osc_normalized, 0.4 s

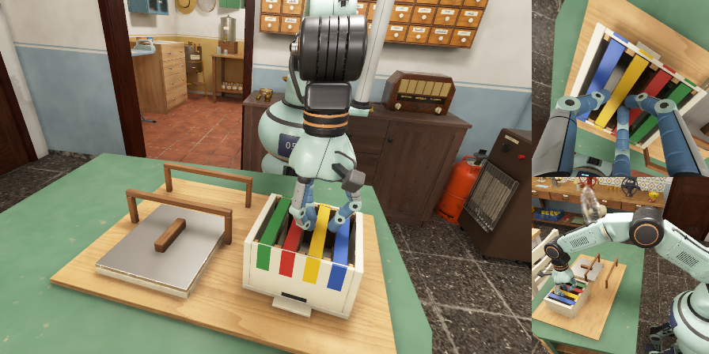R 645 35 125, 3 9 -100, -17 -98 -9, 19, tips 0 -25 147, 10 10 143, -9 10 143. Base. Camera 1016 -17 391, -88 -9 -47, -14 99 7

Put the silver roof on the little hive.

[0.002, -0.028, 0.135, 0.000, 0.000, 0.070, 0.22, 0.000, -0.060, -0.003, 0.112, 0.041, 0.019, -0.112, 0.043, 0.020, 0.000, 0.000, 0.000]
